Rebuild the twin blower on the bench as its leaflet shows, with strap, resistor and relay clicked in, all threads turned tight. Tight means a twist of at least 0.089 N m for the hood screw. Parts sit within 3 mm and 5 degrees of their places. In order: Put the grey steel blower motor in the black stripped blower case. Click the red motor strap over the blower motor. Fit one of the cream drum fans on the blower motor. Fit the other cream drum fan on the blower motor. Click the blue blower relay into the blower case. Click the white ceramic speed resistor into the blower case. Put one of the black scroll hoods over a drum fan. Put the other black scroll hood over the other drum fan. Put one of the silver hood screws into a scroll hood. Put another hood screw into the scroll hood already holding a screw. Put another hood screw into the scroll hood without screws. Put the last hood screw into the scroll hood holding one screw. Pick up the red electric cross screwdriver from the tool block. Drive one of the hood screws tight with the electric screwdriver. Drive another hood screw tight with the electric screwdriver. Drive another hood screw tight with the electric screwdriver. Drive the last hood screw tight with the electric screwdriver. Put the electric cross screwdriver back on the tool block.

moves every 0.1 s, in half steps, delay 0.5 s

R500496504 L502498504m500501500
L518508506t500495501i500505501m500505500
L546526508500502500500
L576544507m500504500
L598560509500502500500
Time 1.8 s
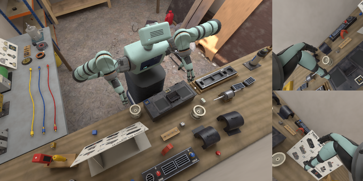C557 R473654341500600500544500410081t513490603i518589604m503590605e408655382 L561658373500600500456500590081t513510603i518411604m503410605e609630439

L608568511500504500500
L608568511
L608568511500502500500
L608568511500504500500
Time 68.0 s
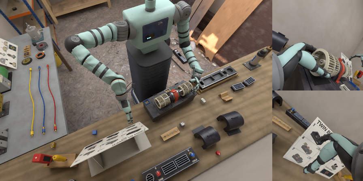C557 R479686330500600500524500403081t512484600i518595601m503596602e420606389 L582711387412501453455526586076t513510604i517421606m503421605e596706496

Lt498509496i500487496m501486497
Lt499506497i500490496m501489497
Lt500501500
Lt502498501
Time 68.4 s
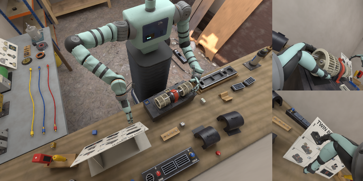C557 R479686330500600500524500403081t512484600i518595601m503596602e420606389 L582711387411501453455526586079t513511603i517418605m503419605e596706496

hold
Li500499500
Lt499500500
hold
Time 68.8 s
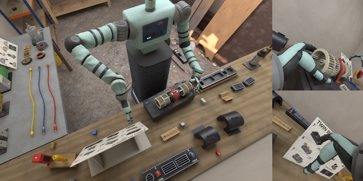C557 R479686330500600500524500403081t512484600i518595601m503596602e420606389 L582711387411501453455526586081t512519599i518406602m503406603e596706496

R484498500498502500500t500504503i500494503m500495503 L502484508t499500500
R454498496t500510505i500489505m500489504 L508460518
R426496493500504500500t500511504i500488504m500488503 L526448528502506486500
R406496489500506500500t500513502i500489502m500489501 L552452538504512466500
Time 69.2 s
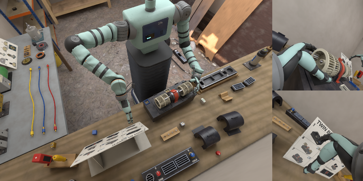C557 R479686330500600500524500403081t512484600i518595601m503596602e420606389 L582711387411501453455526586081t514517600i518405601m503404602e596706496

R396496485500506500500i500490500m500488500 L570462541506518452500
R394496485500504502500t500504500i500489500m500488500 L576468541508520446500e618424521
R394498485500504502500t500505500i500489500m500488500 L578470539510518446500
R394500485500506500500t500509500i500495500m500495500 L574470539508520446500
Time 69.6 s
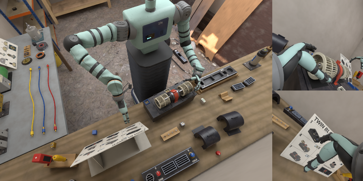C557 R470687328500600500522500403081t512491604i518586605m503586605e415607394 L585705390411505455458527587081t513517600i518405601m503404602e602704501

R398516487500506500500t500512500i500496500m500495500 L572470541508520444500
R406538487498506502500t500502500m500498500 L572470541508520444500
R420562489498506502500t501509500i500491499m500494499 L572472539510520446500
R442584492500506500500t500503500i500498500m500498500 L570472539510518446500
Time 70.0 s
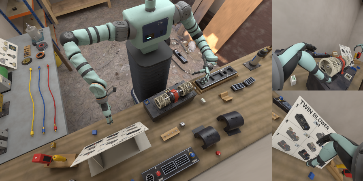C557 R450687325500600500519500402062t513499604i518574605m503574605e409608401 L599699398414537466479534592081t513517600i518405601m504404602e621693505

R456594494500506500500t500508500i500496500m500497500e518540458 L570474539510518446500
R462598494498506502500t499500500i500502500m500501500e518550456 L570474539508520446500
R462600496498506502500t500499500 L568474542508520444500
R464596494 L566474542510518446500
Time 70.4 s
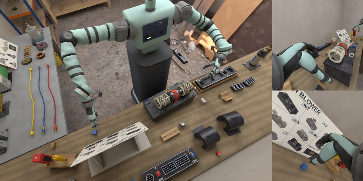C557 R426695322500600500514500401046t513509605i517567605m503567605e407610404 L618694408437576483510530595081t513517600i518405601m504404602e640670509

R468586494500504500500i500501500 L558478536508516454500
R474566496 L544484526506514464500e504458506
R482538496502502498500e528530474 L526488518504508478500
R494510498e448566558 L512492510
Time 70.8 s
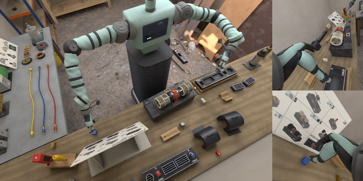C557 R417717321500600500510500400040t512513605i517565605m503566605e411620394 L635690416472596494533515593081t513517600i518405601m504404602e647654512

Re440562564 L502502506502500498500
R500498502e440552564
Re442552562 L498498502500500500500
Re442552562
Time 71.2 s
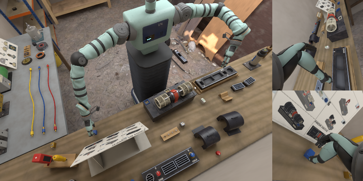C557 R412731320500600500508500400042t513512605i517566605m503566605e416630388 L645686422498600499544502590081t513517600i518405601m504404602e648646514

Re442552562
Re442552562
Re442552562
hold
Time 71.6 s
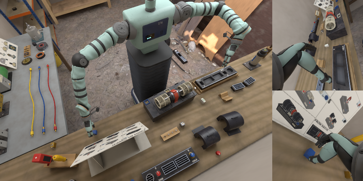C557 R412732320500600500507500400042t513512605i517566605m503567605e417632387 L646687423500600500544500590081t513517600i518405601m504404602e648644514

hold
R496514500
R494530498500498500500
R496534500
R500526500
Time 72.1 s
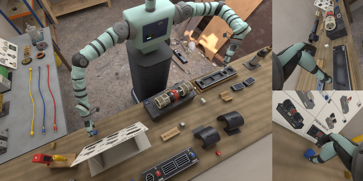C557 R411733320500600500507500400042t513512605i517566605m503567605e417632387 L646687422500600500544500590081t513517600i518405601m504404602e648644514

R500514500
hold
hold
hold
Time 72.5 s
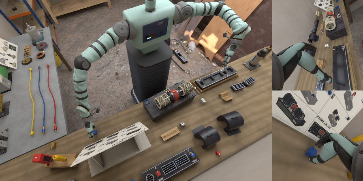C557 R411738319500600500508500400042t513512605i517566605m503567605e419637385 L646687422500600500544500590081t513517600i518405601m504404602e648644514

hold
hold
R498498502
hold
hold
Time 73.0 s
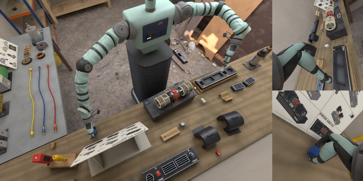C557 R411740319500600500508500400042t513512605i517566605m503567605e420639385 L646687422500600500544500590081t513517600i518405601m504404602e648644514

hold
Rt500505500i500495500m500495500
hold
Rt500505500i500495500
Rt500505500i500495500m500496500
Rt500505500i500495500m500496500
Rt500504500i500495500m500496500
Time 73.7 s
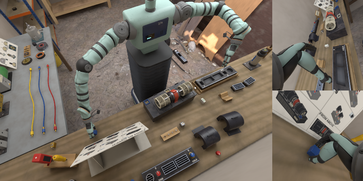C557 R410741319500600500508500400042t513512605i517566605m503566605e420639385 L646687422500600500544500590081t513517600i518405601m504404602e648644514

Rt500505500i500495500m500496500
Rt500500499i500501500m500496500
Rt500502499i500499499m501500500
Rt501512497i500493498m500498499
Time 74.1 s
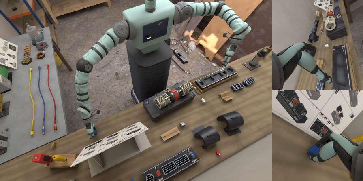C557 R410741319500600500508500400028t513519605i517559605m503560605e420639385 L646687422500600500544500590081t513517600i518405601m504404602e648644514

Rt502521494i500487496m500495498
Rt502526492i499484495m500492497
R500488502t502524492i499484495
R500474502
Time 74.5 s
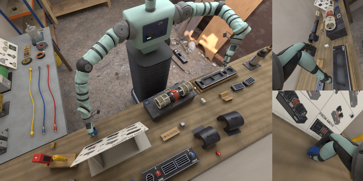C557 R410740319500600500508500400026t513519605i518558606m503557605e420639385 L646687422500600500544500590081t513517600i518405601m504404602e648644514

R500464502
R500462502
R500472504
R500486504
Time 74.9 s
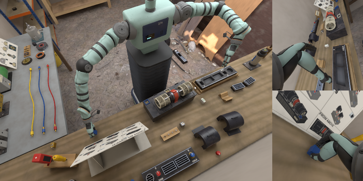C557 R411740319500600500508500400023t513522604i517557605m503557605e420639385 L646687422500600500544500590081t513517600i518405601m504404602e648644514

hold
hold
B500500499
B499502494
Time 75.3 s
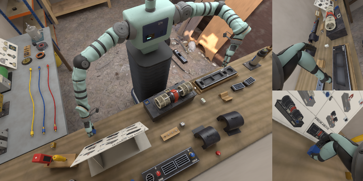C557 R410733319500600500508500400023t513522604i517557605m503557605e418633386 L646687422500600500544500590081t513517600i518405601m504404602e648644514

B499504484
L502498504 B498507473
B497511463
B496514453
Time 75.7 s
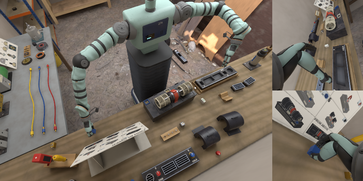C557 R410733319500600500508500400023t513522604i517557605m503557605e418632386 L646687422500600500544500590081t513517600i518405601m504404602e648644514

B495516443
B495518436
B495520430
B494521426
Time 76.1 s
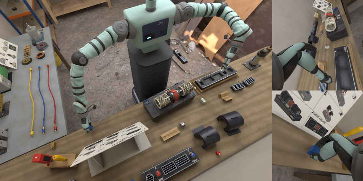C557 R403733327500600500502500400023t513522604i517557605m503557605e415632392 L644687416500600500550500587081t513517600i518405601m504404602e651644509

B494521423
B494521423
B494522423
B495521426
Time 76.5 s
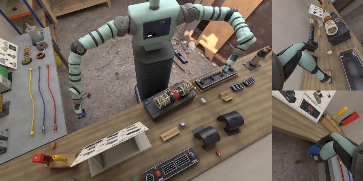C557 R384733355500600500484500401023t513522604i517557605m503557605e408632415 L638687399500600500564500577081t513517600i518405601m504404602e661644491

B495520430
B495518436
B495516443
B496513452
